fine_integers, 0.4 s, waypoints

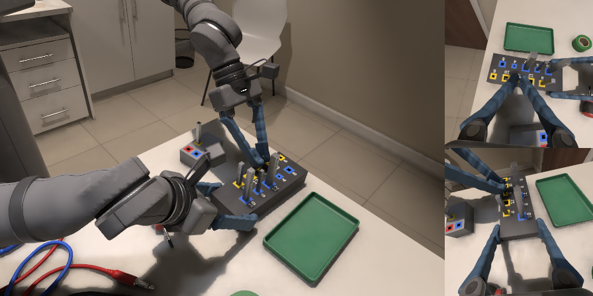R 669 -88 25, 39 66 -64, 86 -51 0, 80. L 696 22 61, 53 -31 -79, -50 -86 0, 2. Camera 735 -448 465, -19 75 -64, 95 30 7
66935,-8764,2521,-21915,-12428,-10193,7960,69560,2164,6084,27248,-7375,9316,249

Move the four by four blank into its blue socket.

66958,-8771,2517,-21936,-12435,-10184,7023,69546,2135,9834,27239,-7383,9321,0
